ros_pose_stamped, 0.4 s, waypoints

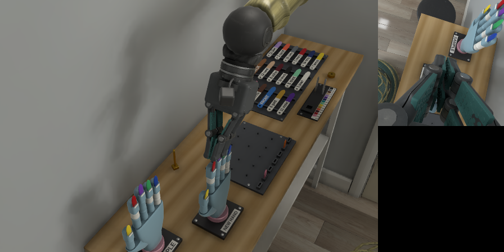R 467 393 242, -10 43 -90, 97 22 0, 2. Camera 107 793 791, 55 -50 -67, -70 -72 -3
pose: {position: {x: 0.4668, y: 0.3928, z: 0.2421}, orientation: {x: -0.607, y: -0.761, z: -0.141, w: 0.180}}
gripper: {position: 0.0017}

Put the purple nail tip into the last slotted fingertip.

pose: {position: {x: 0.4668, y: 0.3928, z: 0.2420}, orientation: {x: -0.611, y: -0.758, z: -0.142, w: 0.179}}
gripper: {position: 0.0167}
